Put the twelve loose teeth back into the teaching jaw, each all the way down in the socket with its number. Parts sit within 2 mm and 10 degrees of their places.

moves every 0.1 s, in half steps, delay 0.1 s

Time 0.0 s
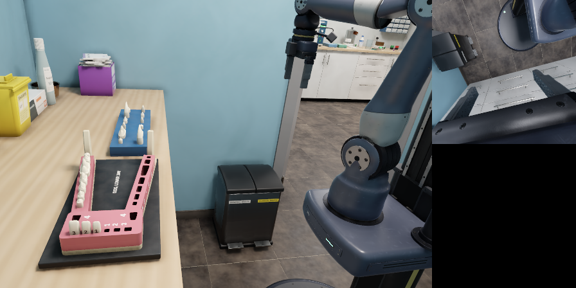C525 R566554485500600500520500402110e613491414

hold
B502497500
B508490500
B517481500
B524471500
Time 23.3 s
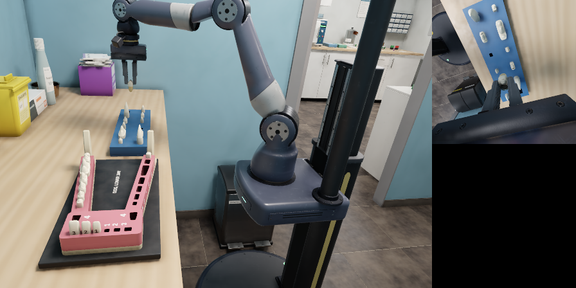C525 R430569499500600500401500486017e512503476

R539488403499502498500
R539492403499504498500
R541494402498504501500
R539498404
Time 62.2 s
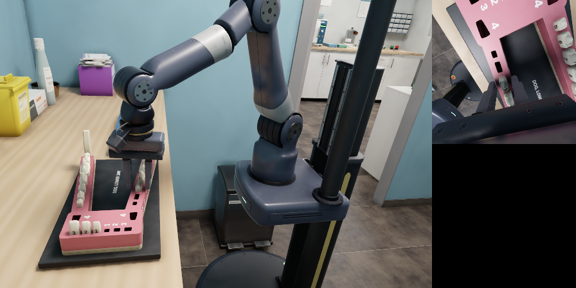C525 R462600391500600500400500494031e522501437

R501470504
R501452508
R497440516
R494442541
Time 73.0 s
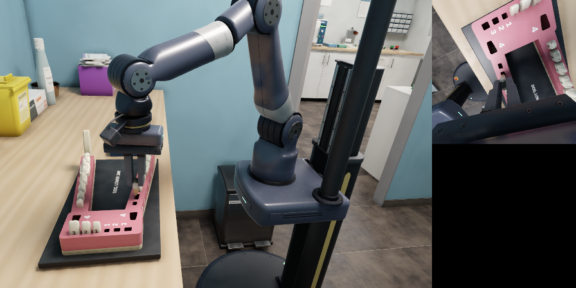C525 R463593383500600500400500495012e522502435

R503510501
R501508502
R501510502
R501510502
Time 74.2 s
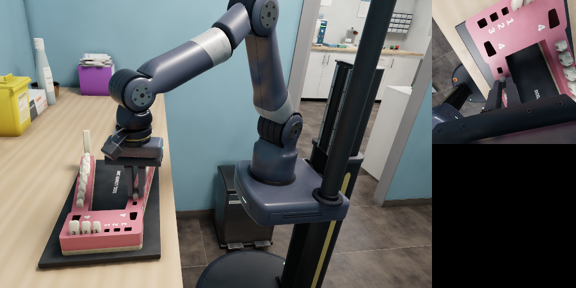C525 R463600383500600500400500495012e520503433

hold
R501500502500498500519
hold
hold
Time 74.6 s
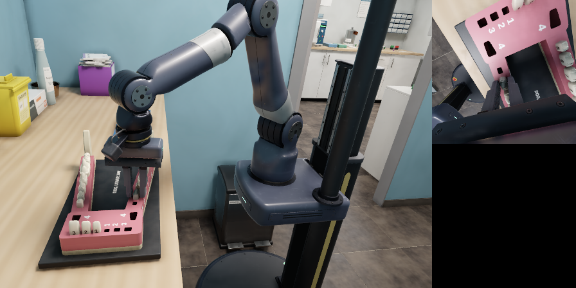C525 R463601383500600500400500494022e520504433

hold
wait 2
R501484502
R501470504
R498458511
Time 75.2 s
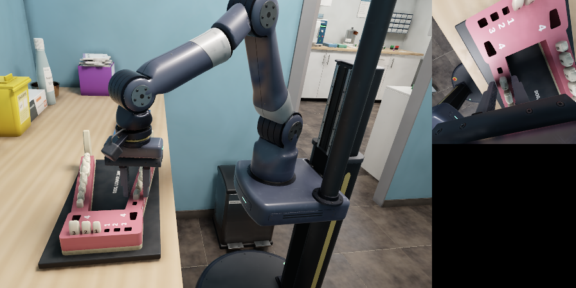C525 R463600383500600500400500494031e520503433

R492450524
R484450549
R473460572500498500500
R466466587500496500500
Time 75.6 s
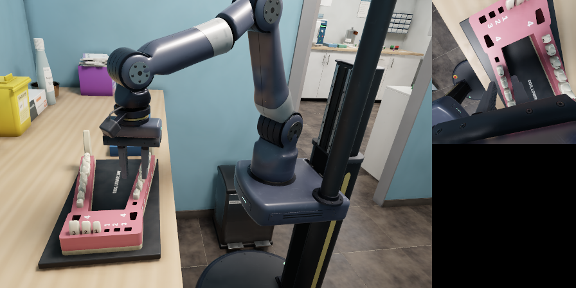C525 R461590388500600500400500494031e523501438

R466474592500496500500
R464480594500496500500
R464484594500496500500
R461486596500494500500
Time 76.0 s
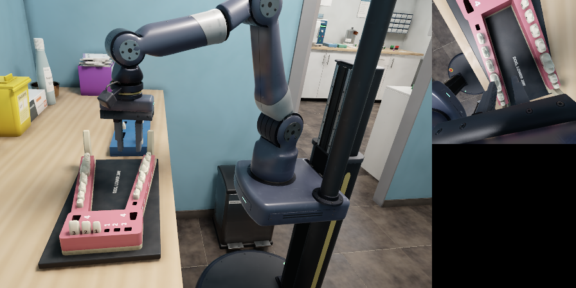C525 R454584405500600500400500491031e524498446

R461488596
R463492595503496501500
R464496594503494501500
R463498595
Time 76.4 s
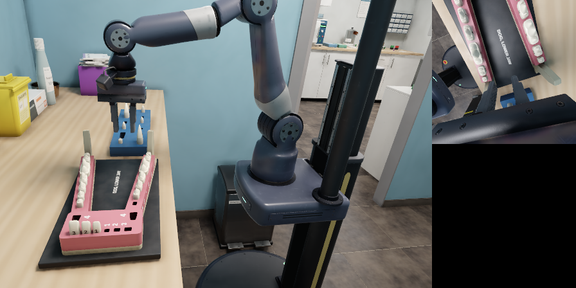C525 R444582428500600500401500487031e522498453

R463500595500496500500
R464508592500496500500
R464514588500496500500
R471524572
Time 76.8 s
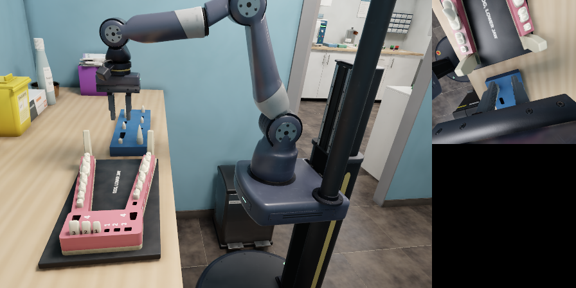C525 R435582449500600499401500484031e516500459

R480530554503498501500
R491530527
R497526510
R501514502500500500500
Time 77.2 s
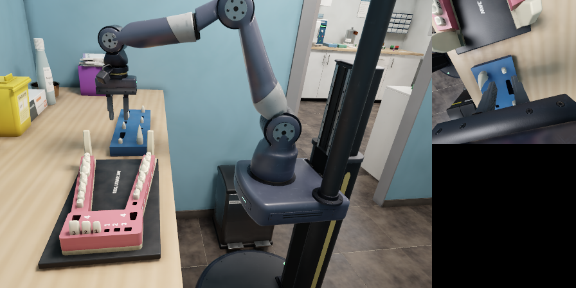C525 R430588461500600500402500482031e511502463

hold
hold
hold
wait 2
R502500499
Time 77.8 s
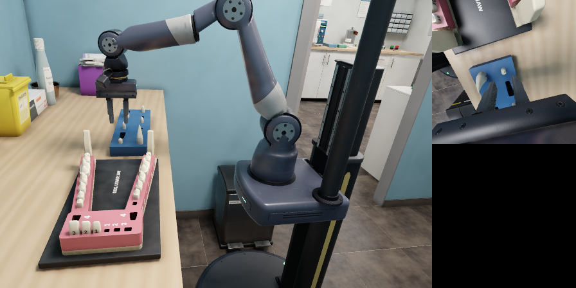C525 R430590461500600500402500482031e510503463

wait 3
R502510499
R502522499
R503534501
R503544501
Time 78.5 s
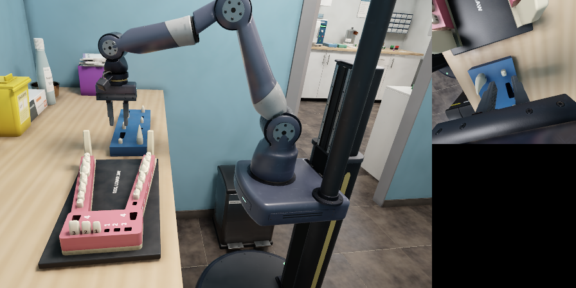C525 R430593461500600500402500482031e510503463

R501546502
R500540500
R502532499
R503524501
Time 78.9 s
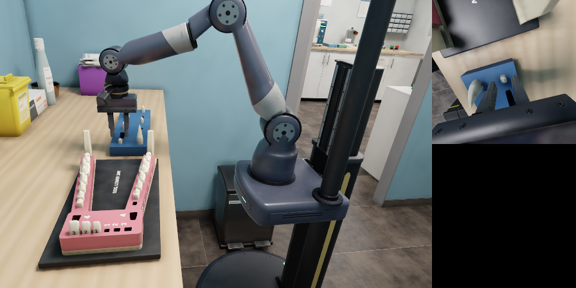C525 R430601461500600500402500482031e506505463

R503512501
R501506502
hold
hold
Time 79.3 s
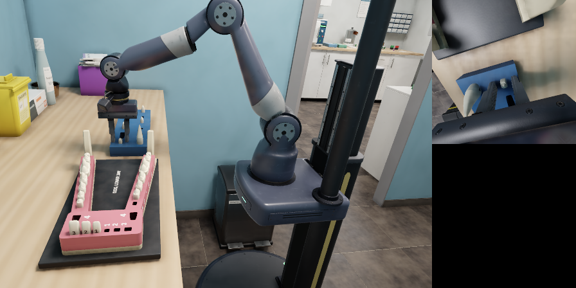C525 R430606461500600500402500482031e505506463

R502498499500500500469
hold
hold
hold
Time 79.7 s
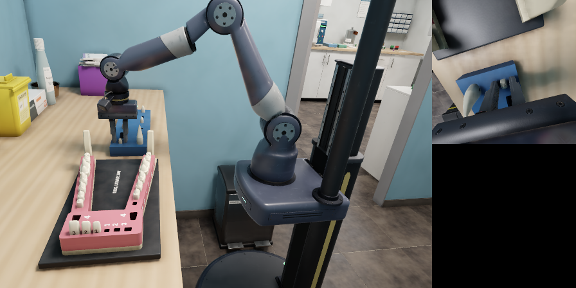C525 R430606461500600500402500482018e505506463

hold
hold
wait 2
R501484502
R503468501
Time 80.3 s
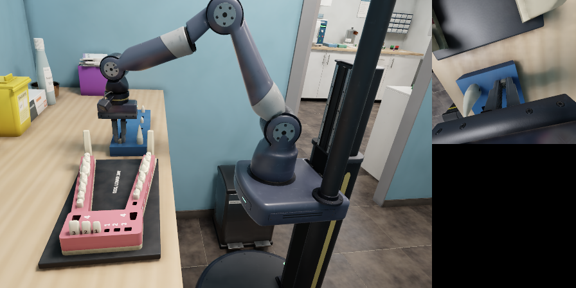C525 R431606461501600500402501482011e505506463

R503450501
R505438496
R511438479
R518442457
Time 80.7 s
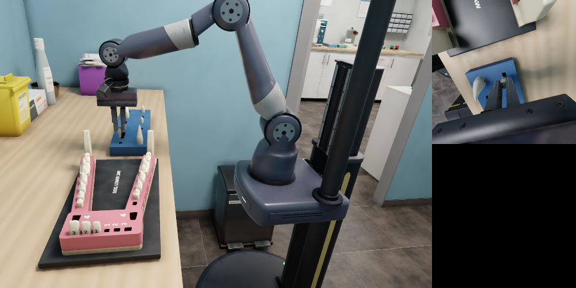C525 R431594460500600500402500482011e509504463

R528454432500502500500
R536460412500504500500
R539468404500506500500
R541476402
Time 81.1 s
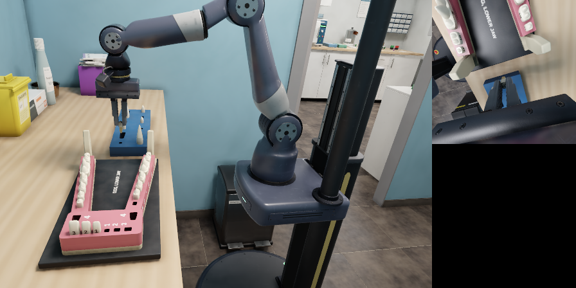C525 R437585444500600501401500484011e516500458

R541482402498504501500
R540482400498506501500
R540486400
R541490397499504498500
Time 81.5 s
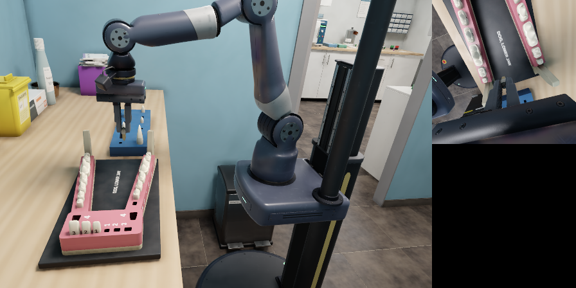C525 R445581425500600500401500487011e522498452

R540494400497504499500
R541498397498504501500
R539502398498506501500
R538508401
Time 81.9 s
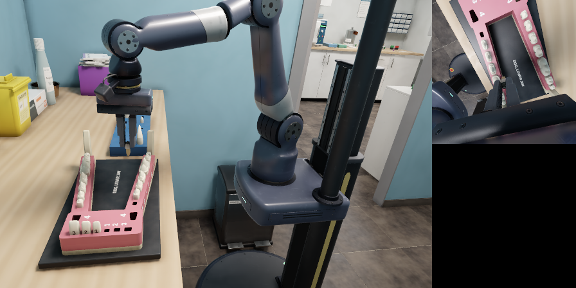C525 R454580401500600500400500490011e524498444

R537520410499504498500
R534532419
R523542442498502501500
R511544472
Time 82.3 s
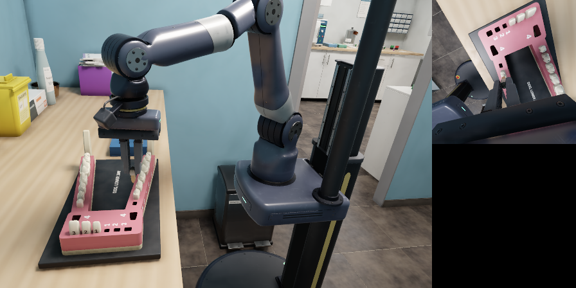C525 R462584381501600501400501494011e523502435

R505538492
R502526499
R501512502
hold
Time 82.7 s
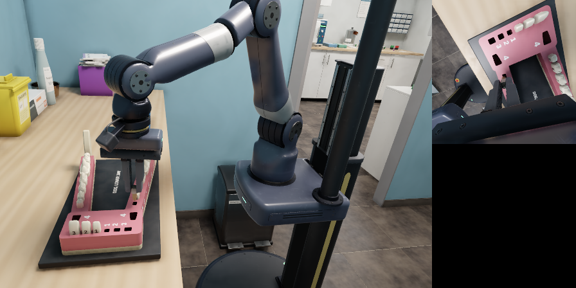C525 R463593376500600500400500494011e521504431

hold
hold
hold
R500498504
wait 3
R501500504
R501506504
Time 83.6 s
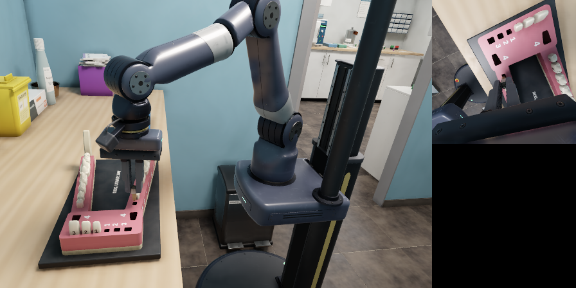C525 R463593377500600500400500494011e521504431

R501510502
R501510502
R501508504
R501510504
